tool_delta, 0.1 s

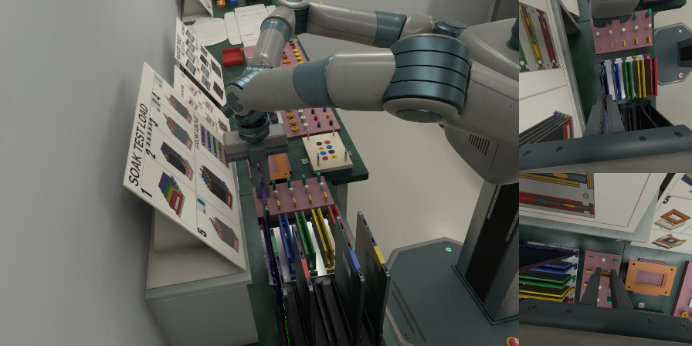R -74 740 887, -8 100 -1, -14 0 99, 20. L -64 659 695, 0 100 0, 99 0 14, 7. Camera 893, -7 65 75, 99 11 0

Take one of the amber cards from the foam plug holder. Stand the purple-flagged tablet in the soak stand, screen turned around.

R500500500500500500481 L500500501500500500523
